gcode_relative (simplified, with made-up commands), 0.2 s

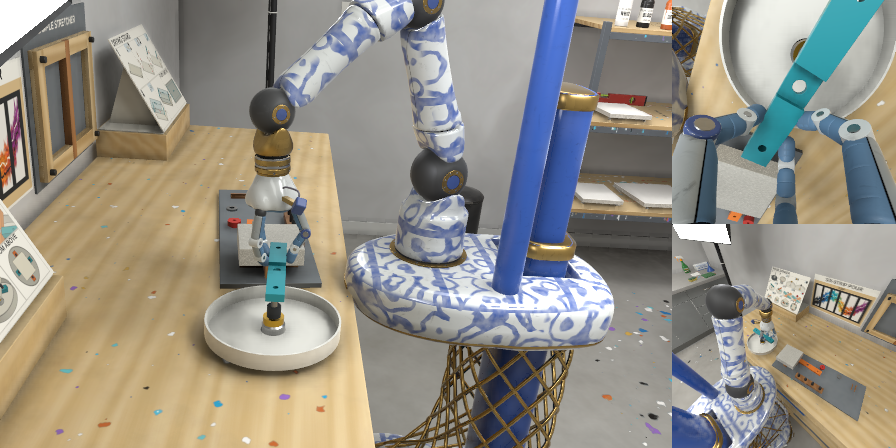R 376 186 983, -5 5 -100, 100 0 -5, 30, tips 0 -28 147, 16 13 145, -16 13 144. Base. Camera 357 1231 1475, -8 -92 -38, -100 5 8

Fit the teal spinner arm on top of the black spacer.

G91 G1 X-0.9 Y22.7 Z-5.1 A0.1 B0.1 C-0.1 S15.4
